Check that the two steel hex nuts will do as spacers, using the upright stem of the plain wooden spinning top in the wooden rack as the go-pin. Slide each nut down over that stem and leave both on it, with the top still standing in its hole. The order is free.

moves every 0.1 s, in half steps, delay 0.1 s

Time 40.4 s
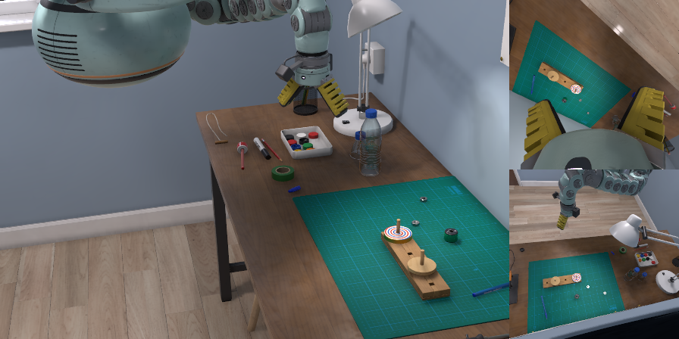C526 R525647607499600500417499555087e509597644

hold
R500502500
R500512500e500512500
R500524500e499522502
R500534500e500534500
R500544500e500546500
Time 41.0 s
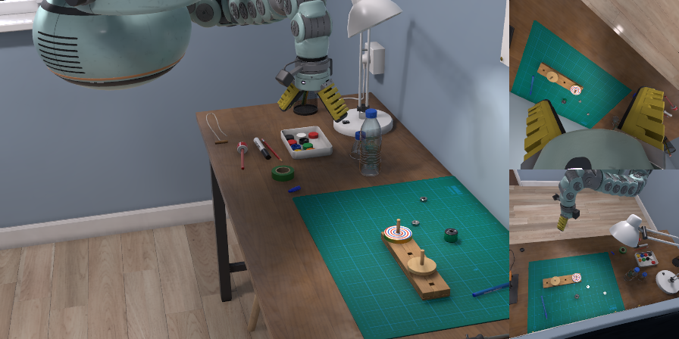C526 R525651607499600500417499555087e509599644

R500552500e500552500
R500560500e500556500
R500556500e500552503
R500550500e500548500
R500544500e497544500
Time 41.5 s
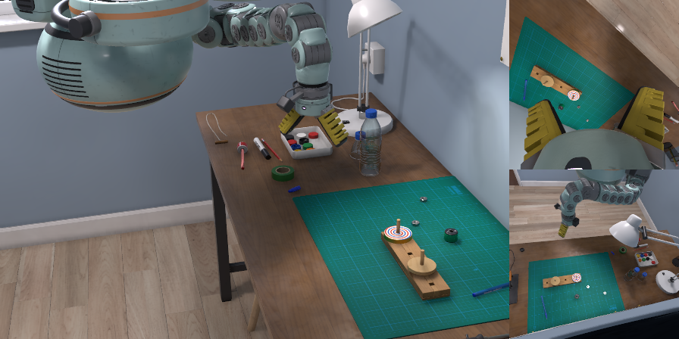C526 R525665607499600500417499555087e509612644

R500544500e500546500
R500546500e500548500
R500546500e500548500
R500548500e500550500
R500548500e500548500
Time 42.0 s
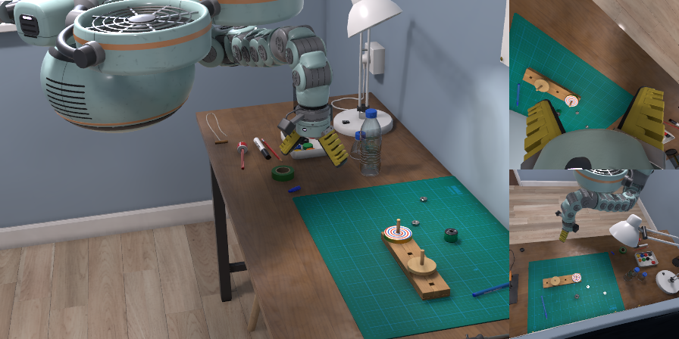C526 R525676607499600500417499555087e509624644

R500546500e500544500
R500538500e500538503
R500536500e500540500
R500540500e500542500
R500544500e500542500
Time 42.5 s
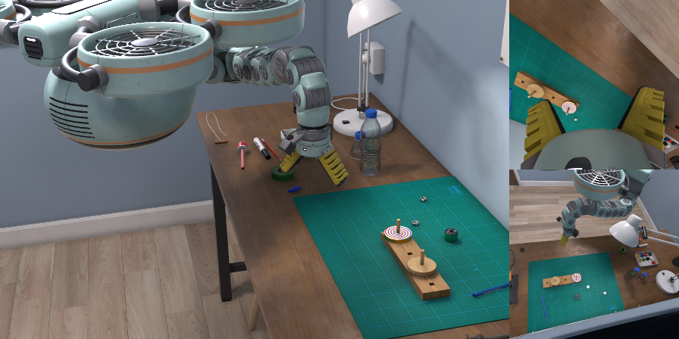C526 R525687607499600500417499555087e509635644

R500540500e500538500
R500536500e500536500
R500528500e500532500
R500520500e500526500
hold
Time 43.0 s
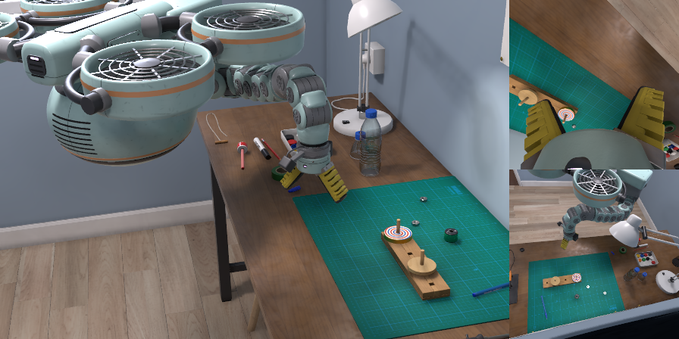C526 R525696607499600500417499555087e509645644

hold
hold
hold
hold
hold
hold
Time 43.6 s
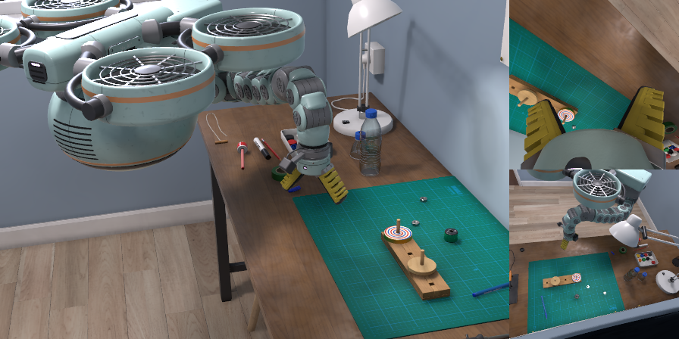C526 R525697607499600500417499555087e509646644

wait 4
R503500502500506500460
R506502505500514500460
R511502511500526500460
R518504516500538500500
R526506522501554498460
R531506529501566498460
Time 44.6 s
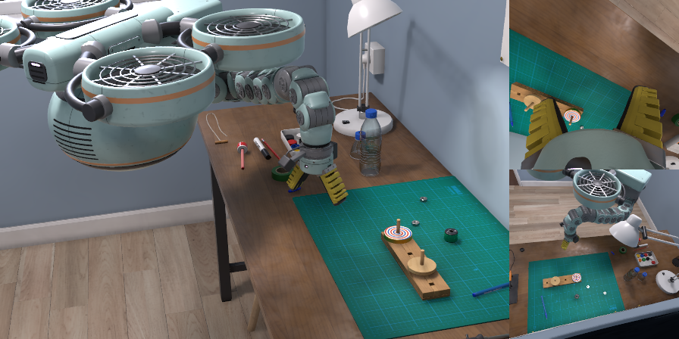C526 R527697609499600500427499569078e511647646

R539508535502576494460
R544510541503580492465
R550510546506584489500
R557510551510584487500
R560512553512584484500
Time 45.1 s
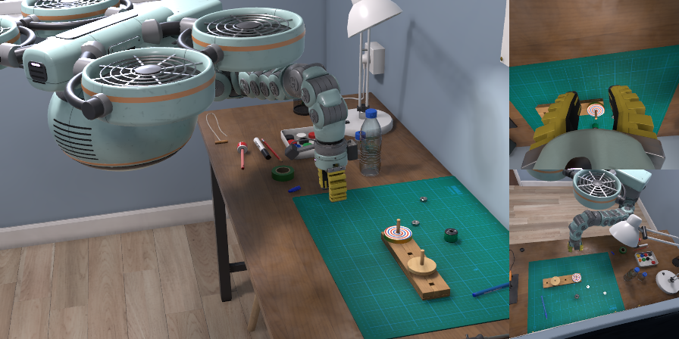C526 R537699618505600501484500599038e515647653

R560512553515584481500e511522539
R560510553517584481500
R556510548519580482500
R546510542518562483500
R531506529514544488500
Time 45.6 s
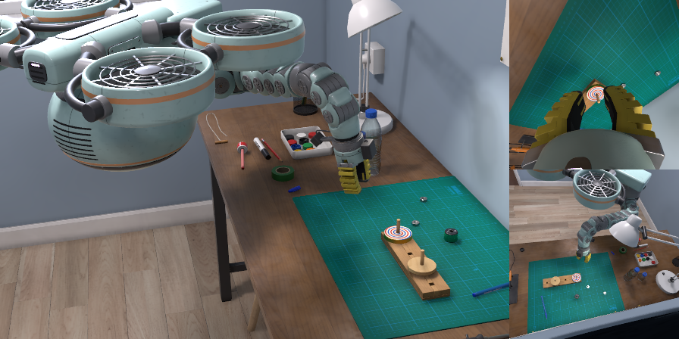C526 R552702631522597504553485583030e518649663

R523504520512534491500
R522502517510530490500
R522502517510530490500
R532504527517540488500
R547506541526558482500
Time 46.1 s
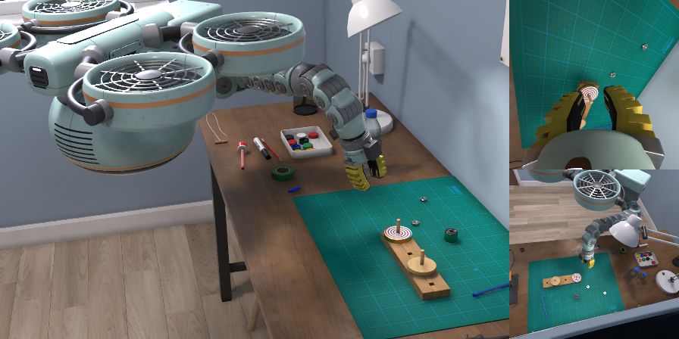C526 R559703637533594505575471560030e518651667

R558508552537570478500
R557512557541574476500e447626457
R560512563549578475500e444596455
R576520585563586473500e450578467
R579544604575588474500e465586480
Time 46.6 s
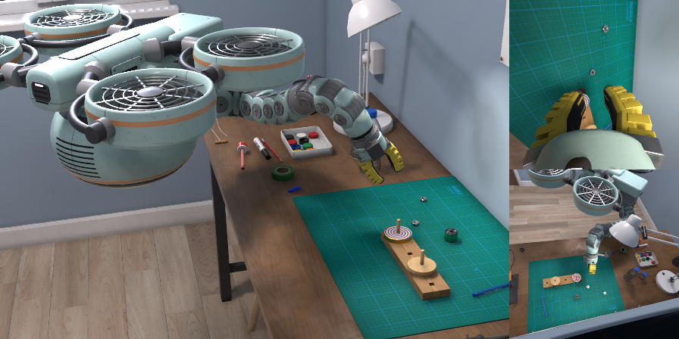C526 R571701643550586504586450510030e516668667

R575552600582586475500e478586493
R569548588584580476500e491570511
R562534567576568480500
R557528551566558483500
R553534543564554486500
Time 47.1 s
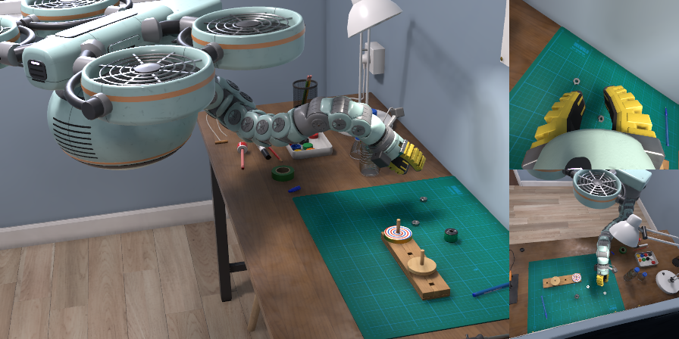C526 R588709663570570512556457429030e514683669

R539546535558548489500
R525554524550538490500
R513558510536528492500
R504554501525520494500
R501544498515512494500
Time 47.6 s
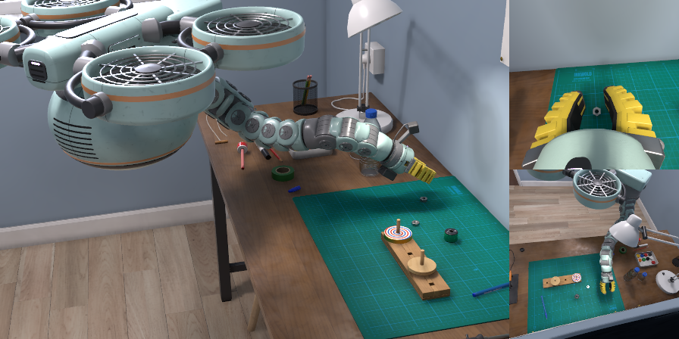C526 R597720671580558514521494402030e516692676

R500536497
R500524497
R500514497
R500508500
hold
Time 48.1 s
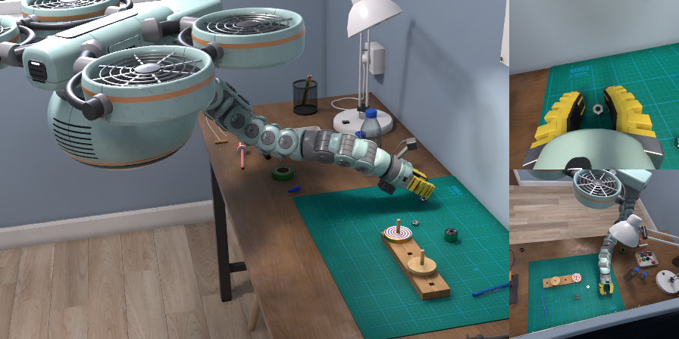C526 R597728670583555513515500401030e515697677

hold
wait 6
R500502500
R501508498
R501510498500502500500
R501510498
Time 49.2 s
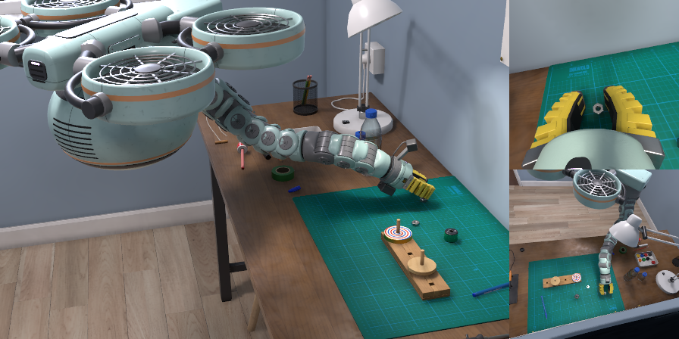C526 R597729671583555513516500401030e515698677

R501510498
R501512496
R500512497
R500512497
R500512500
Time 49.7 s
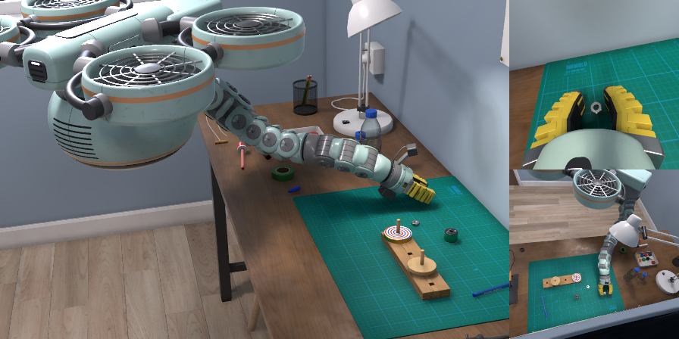C526 R597732670583555512515500401030e516699677

R500510500
R500512500
R501512498
R501512498
R500500500
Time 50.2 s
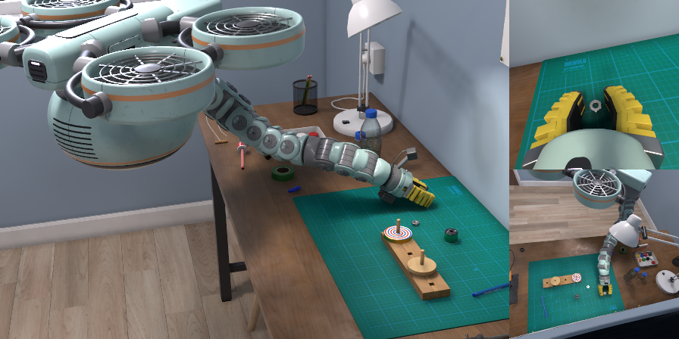C526 R598735670583554512515500401030e516700678

hold
hold
hold
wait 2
R500504500
R500506500500500500483
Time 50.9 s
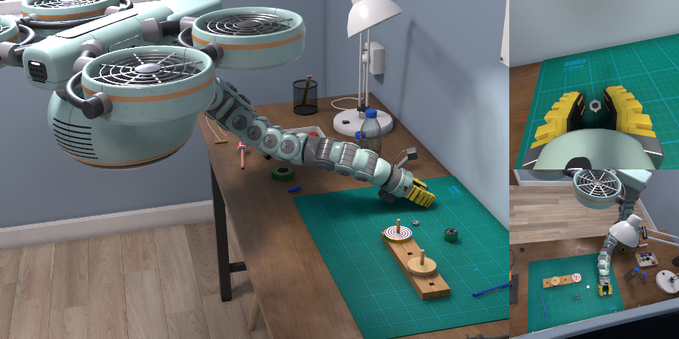C526 R598735670583555512515500401030e516700678

R500508500
R500508500500500500500
hold
hold
hold
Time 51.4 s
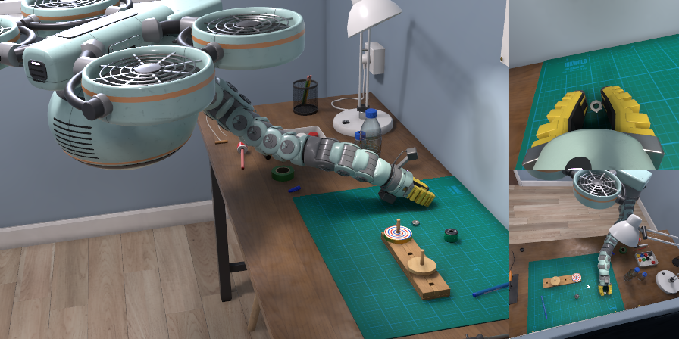C526 R598735670583554513515500401019e516700678

hold
R497508498499500502496
hold
hold
hold
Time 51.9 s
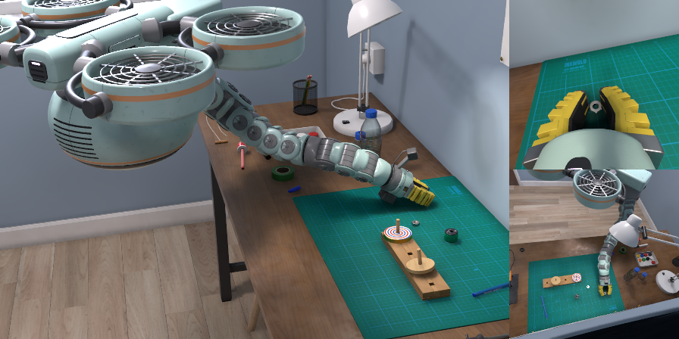C526 R598735670583554512515500401018e516700678

hold
hold
R498506499
R498504499
R498500499
R497498500
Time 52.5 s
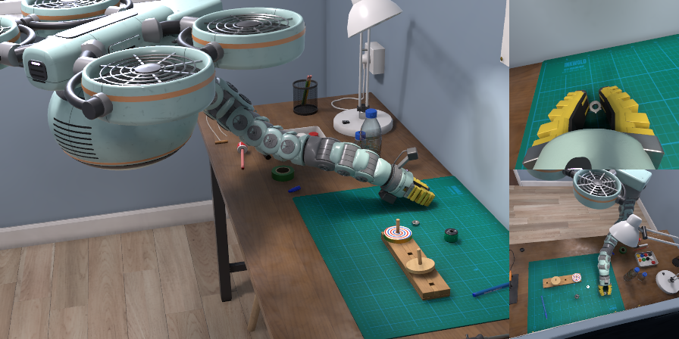C526 R598735670583554512515500401016e516700678

R498492499500500500500
R498486499
R500480500
R500478500
R500476503
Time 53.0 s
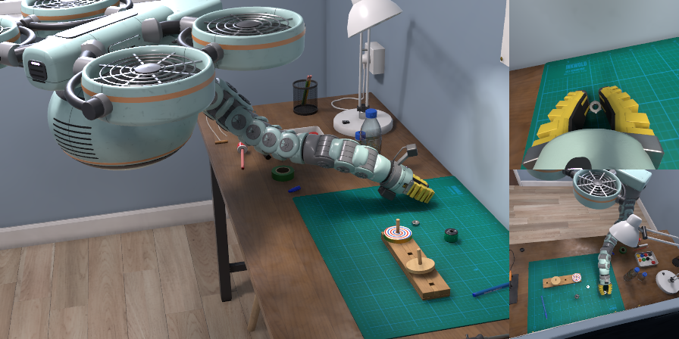C526 R597732670583555512515500401016e516699677

R500476500
hold
R502494501
hold
hold
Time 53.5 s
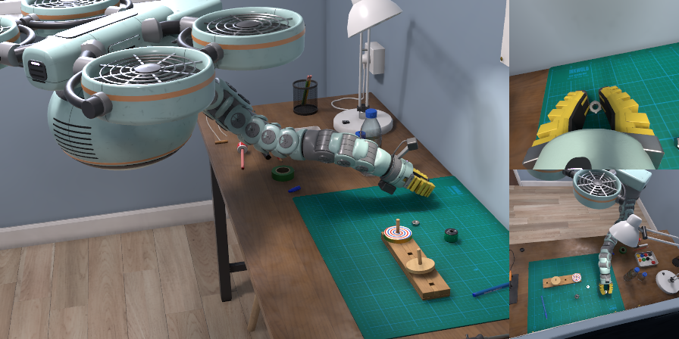C526 R597728670583555512515500401016e515697677

R496488489
R491474478500502500500
R486454459498510493500
R483444449497518488500
R478442433495524484500e460498464
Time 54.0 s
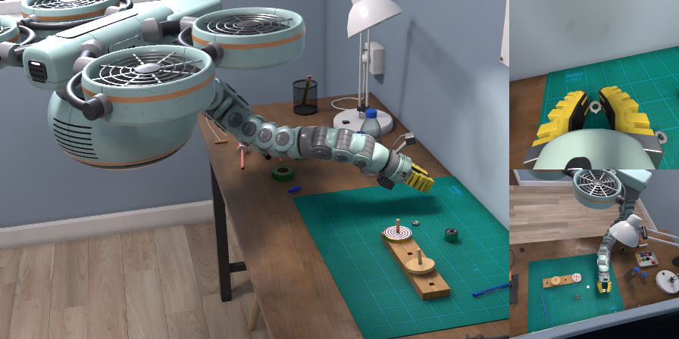C526 R596721665585552508510499401016e514695675

R472448421493526482500e459502458
R471456410495528481500e460510457
R469466406495528481500e462510464
R470470401495528481500
R468474403493528480500
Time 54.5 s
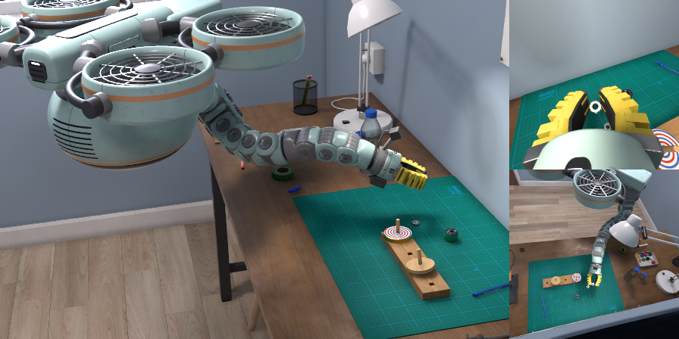C526 R589709644591539485486494401016e504695665

R467476402493530480500
R467480404495530481500
R468478403495530481500
R468476400493530480500
R467476402492528481500
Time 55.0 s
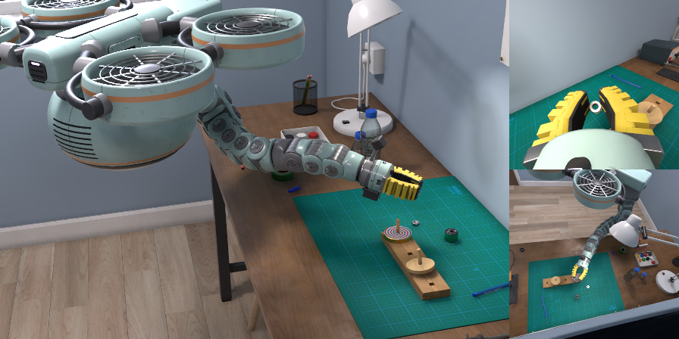C526 R580703619589522460461493408016e499696660

R468476403493528482500
R469478409495528484500
R475482418494526485500
R480486437496516489500
R487490457496508495500
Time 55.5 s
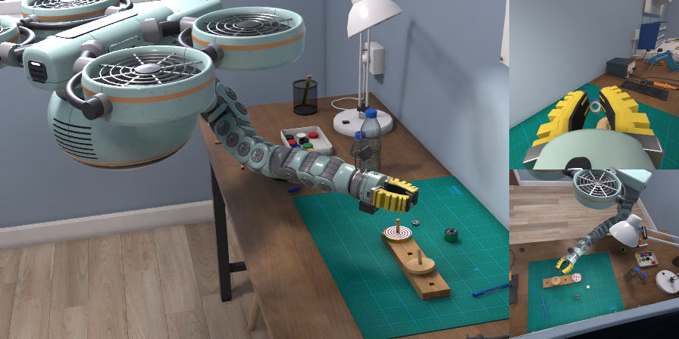C526 R573697596580506440440496420016e501697656

R491492478
hold
hold
hold
R502502501
R502510501e502508501
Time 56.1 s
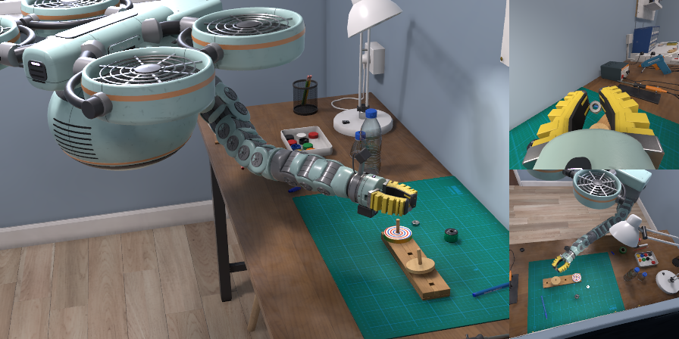C526 R571696592579505439439496421016e501697653

R500524500e500524500
R500540500e500540500
R498552499e500552500
R500558500e500554500
R500550500e500550500
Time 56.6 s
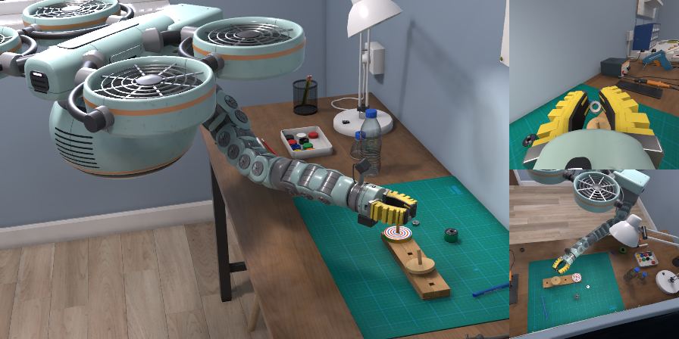C526 R572704592579505439439496421016e501704653

R500544500e500546500
R500544497e501546498
R501544498e501546498
R500534500e502538501
R500518500e501522498
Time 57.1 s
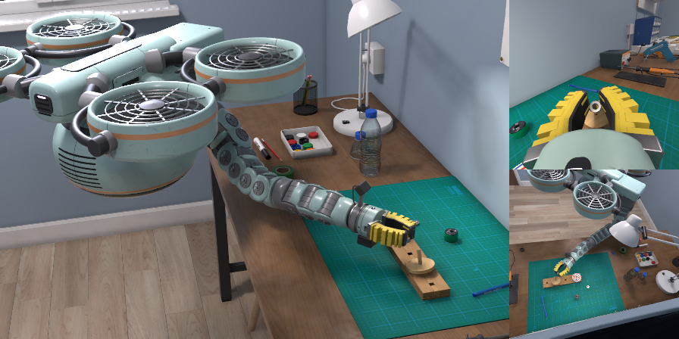C526 R572717592579505439439496421016e501717653

hold
hold
hold
hold
hold
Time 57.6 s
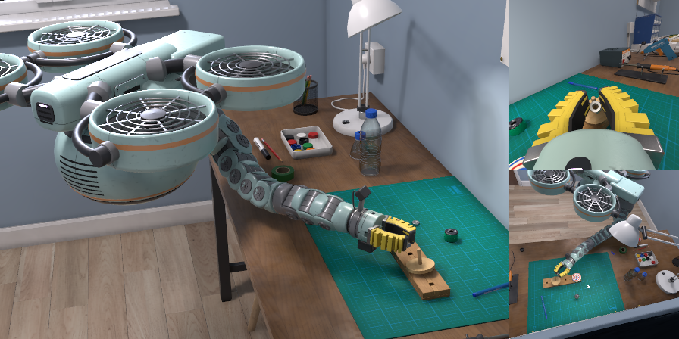C526 R572719592579505439439496421016e501719653

hold
hold
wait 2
R509498494502500501500
R520494490
R525490487
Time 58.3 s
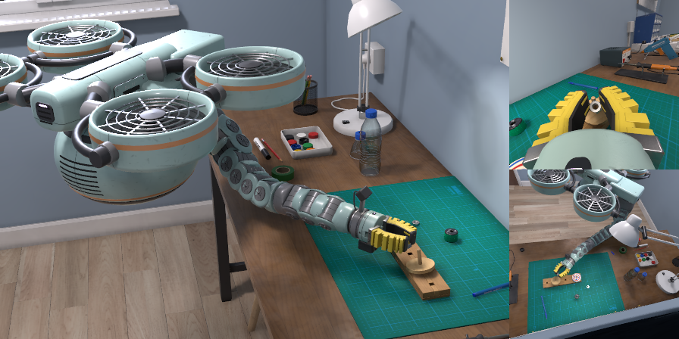C526 R573718592579505439439496421016e502719652

R523494490
R513498493
R504504498500500503500
R500504497
R501504498
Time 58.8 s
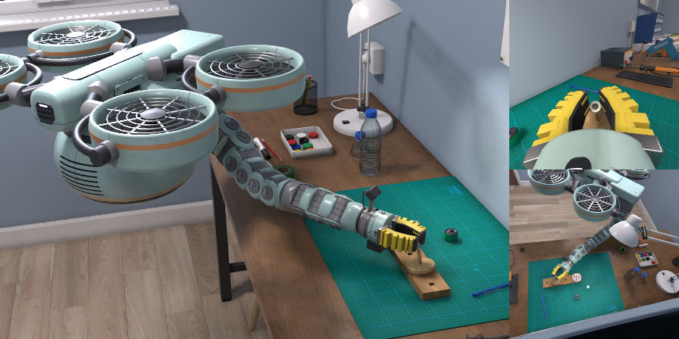C526 R577718590579507439439496421016e507716651

hold
R504500498
R505500496
R505498496
hold
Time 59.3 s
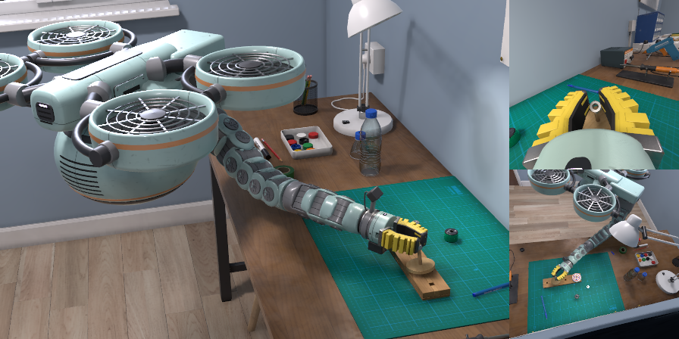C526 R577718589579507439439496421016e507716650

hold
R500502500
hold
hold
hold
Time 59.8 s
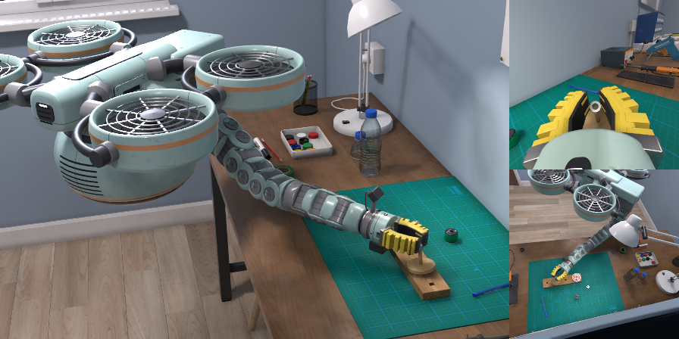C526 R578718589579507439439496421016e508716650

hold
hold
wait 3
R500502500
R501504498503500502500
R501504498506500505500
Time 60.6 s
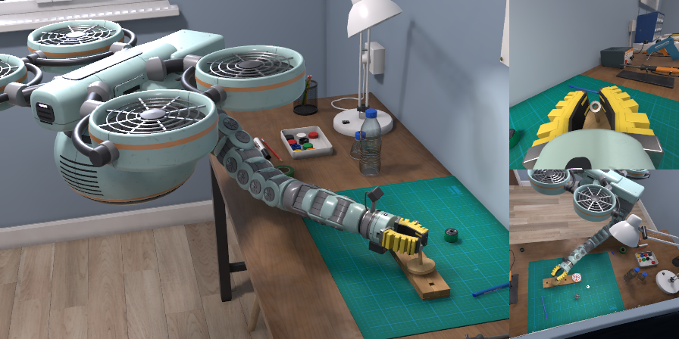C526 R578718589579507439439496421016e508716650

R501500498508500509500
R503500500509500512500
R503500500510500513500
R504500498510500510500
R502500497510500510500
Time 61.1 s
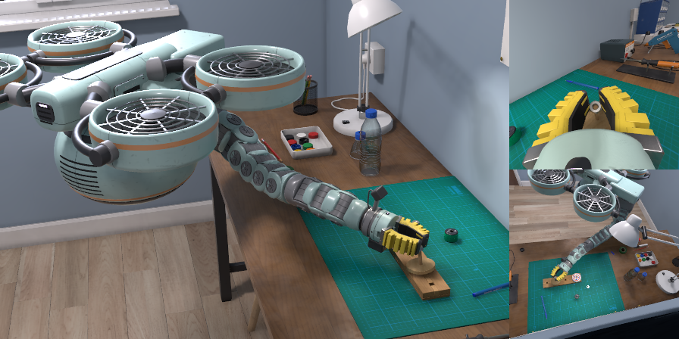C526 R578719589578516440440497420016e510710651

R501502498509500512500
R502502501509500512500
R501500498509502512500
R502500497509502512500
R502500497510500513500
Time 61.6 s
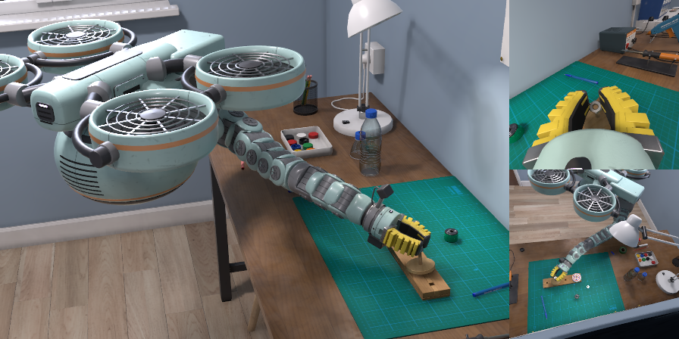C526 R578719588576528441440497420016e513702651

R502502497512500514500
R501504496512500514500
R503506500509500514500
R502504501506500509500
R502506501
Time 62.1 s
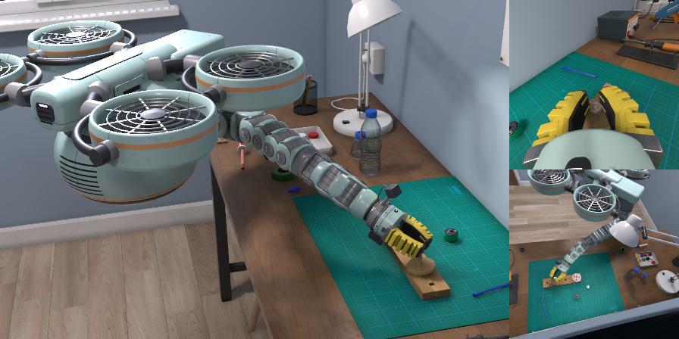C526 R579720588572541444440498420016e517689649

R500512497
R500512497
R501512498
R501510498
R501510498
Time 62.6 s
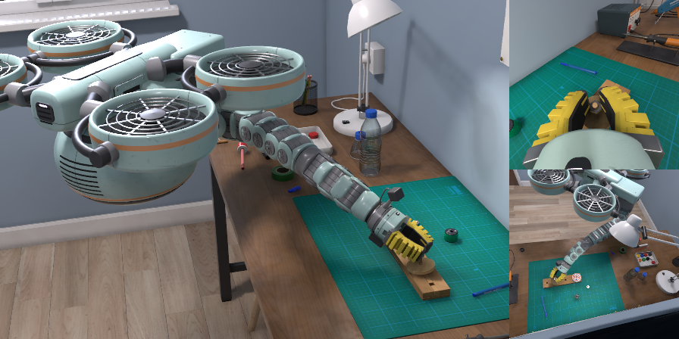C526 R579722588571543445440497420016e517689648

R503510500
R503510500
R501510498
R501510498502500501500
R501512498
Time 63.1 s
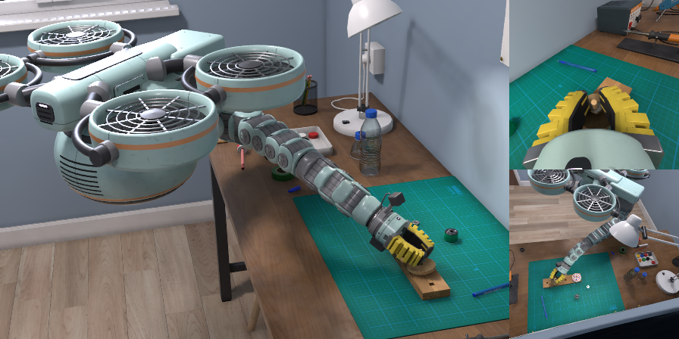C526 R580725587571543445440497420016e517691647

hold
hold
hold
hold
R500500500500500500513
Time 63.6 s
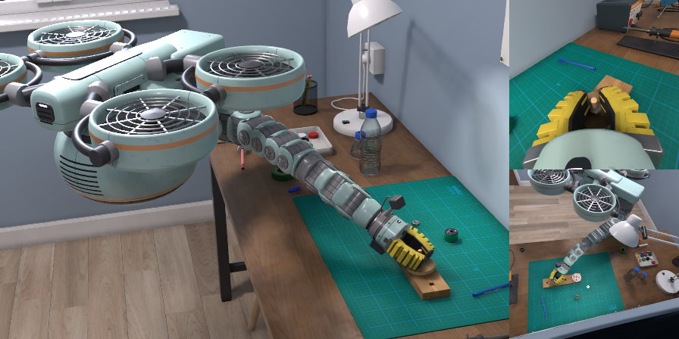C526 R580726587571544445440498420016e517691646

hold
hold
hold
hold
hold
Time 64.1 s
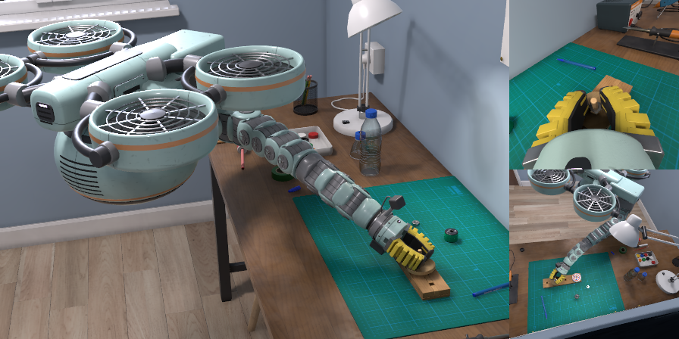C526 R580726587571544445440498420023e517691646

hold
hold
R500496500
R500484500e499490502
R502466501e500474503
R502452501e500456503
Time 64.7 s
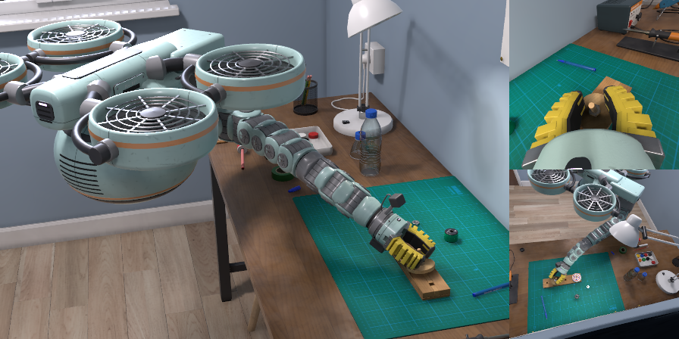C526 R580724587571544445440498420030e517690646

R500454503e500454503
R498454499e500454500
R498460499e501458498
R500470500e498468499
R500484500e496484499
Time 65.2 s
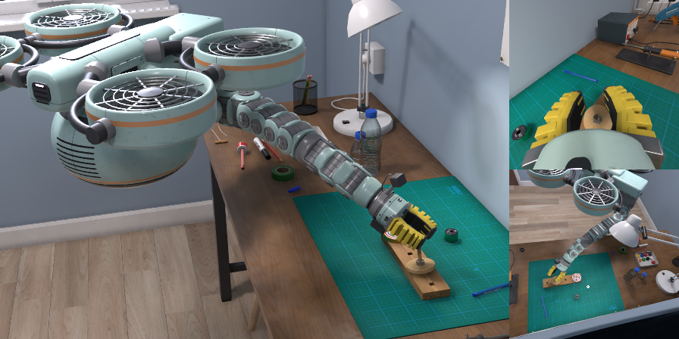C526 R580712587571544445440498420030e517679647

Re498498499
hold
hold
R502498501
hold
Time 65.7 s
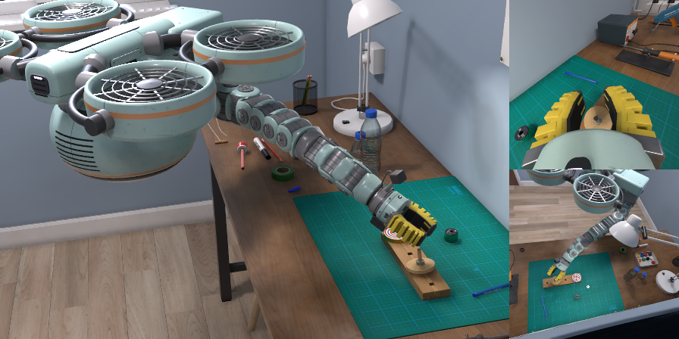C526 R580711587571544445440498420030e517677646

hold
Re496516502
hold
Re494524501
Re493524500
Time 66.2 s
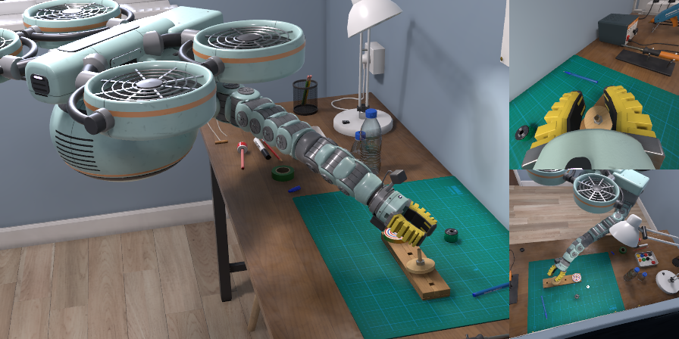C526 R580711587571544445440498420030e517679647

Re491526498
hold
R498500499e492518494
R498496499498500499500e490522493
Re490522493
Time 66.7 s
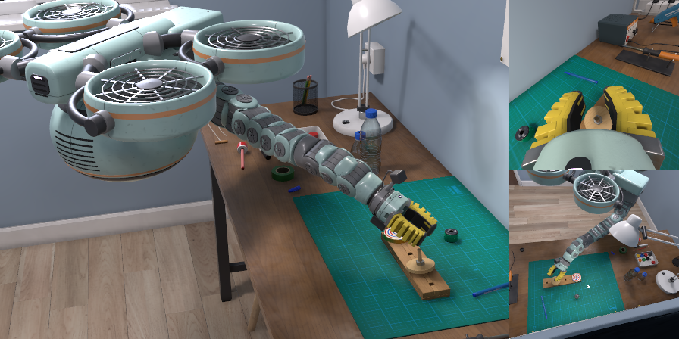C526 R580711587571544445440498420030e515684646

R500502500
Re492510491
hold
R498500499e492506491
R498498499499500502500e492500491
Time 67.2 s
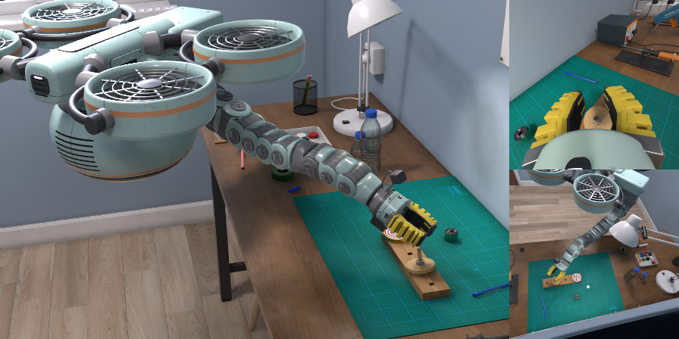C526 R580712587571544445440498420030e513687645

Re490496490
R501498508500498500500
R503498525502496501500
R506500548503492502500
R511502568503490502500
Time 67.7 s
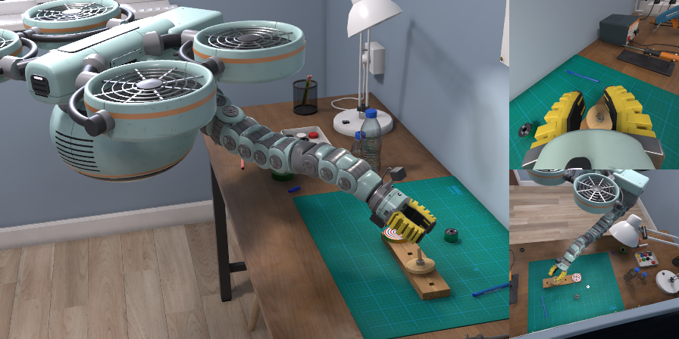C526 R580711590572544446441497419030e512689644

R514500581502488504500
R516502591504486505500
R516500591504486505500
R515502592504486505500
R516498591505486504500
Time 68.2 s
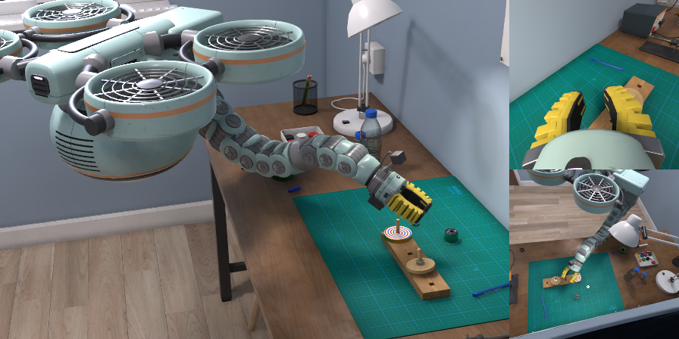C526 R583710611575548455450498413030e512697656

R517500593504486505500
R518500592504486505500
R518504592504484505500
R515524582504486505500
R510548566504488505500
